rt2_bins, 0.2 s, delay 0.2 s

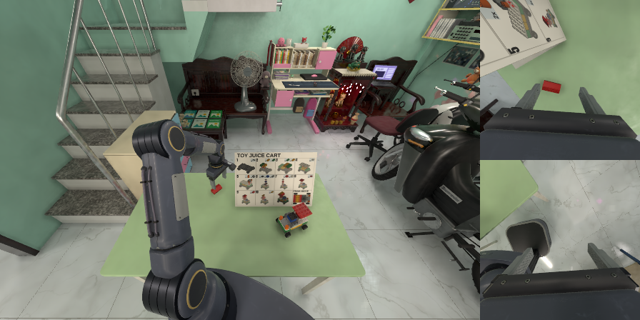R 221 -440 1014, 0 1 -100, -10 -99 -1, 110. L 497 351 860, -1 0 -100, -99 15 1, 78. Base. Camera 48 34 1506, 67 30 -68, 40 -91 0

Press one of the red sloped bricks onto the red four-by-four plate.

0 128 128 128 128 128 128 0 134 137 101 128 128 119 74 128 128 128
